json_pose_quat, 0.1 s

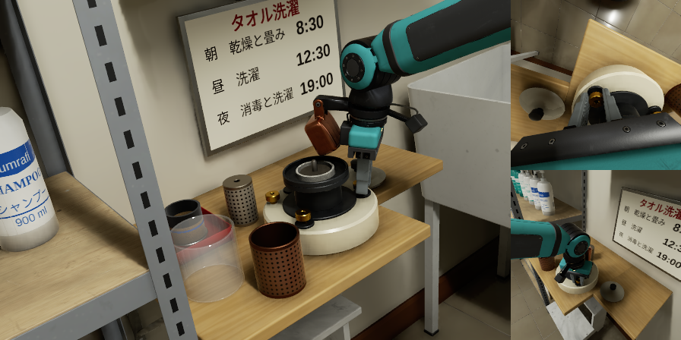R 654 -4 74, 12 7 -99, -51 86 0, 25. Camera 59 667 518, 74 -54 -40, -64 -75 -16
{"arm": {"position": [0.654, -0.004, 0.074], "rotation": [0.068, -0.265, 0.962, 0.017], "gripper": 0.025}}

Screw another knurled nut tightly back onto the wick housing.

{"arm": {"position": [0.652, -0.001, 0.074], "rotation": [0.069, -0.072, 0.995, 0.004], "gripper": 0.016}}
